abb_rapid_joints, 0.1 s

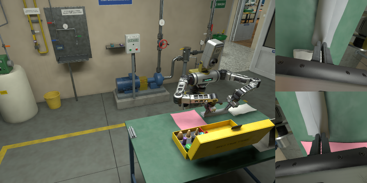R joints 80 42 -79 111 -76 97 -18, 339 -126 64, -33 11 -94, 94 -1 -33, 5. L joints 90 36 -92 108 -71 89 -18, 341 93 64, -33 -10 -94, -94 0 33, 5. Torso joints 366. Base. Camera 1442 -1098 1037, -84 24 -49, 28 96 -2
T_ROB_R: MoveAbsJ [79.6,41.9,-79.3,110.9,-75.6,97.1,-18.2], vmax, fine, tool0;
T_ROB_R: g_MoveTo 4.6;
T_ROB_L: MoveAbsJ [89.9,36.1,-91.6,108.3,-70.7,88.9,-17.5], vmax, fine, tool0;
T_ROB_L: g_MoveTo 4.6;
Set_torso [365.8];
Set_base [0.0,0.0,0.0];

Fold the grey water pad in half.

T_ROB_R: MoveAbsJ [78.4,40.5,-79.9,106.3,-75.3,97.6,-21.3], vmax, fine, tool0;
T_ROB_R: g_MoveTo 2.6;
T_ROB_L: MoveAbsJ [88.3,34.3,-92.2,103.1,-69.8,89.9,-20.9], vmax, fine, tool0;
T_ROB_L: g_MoveTo 0.0;
Set_base [0.0,0.1,0.0];
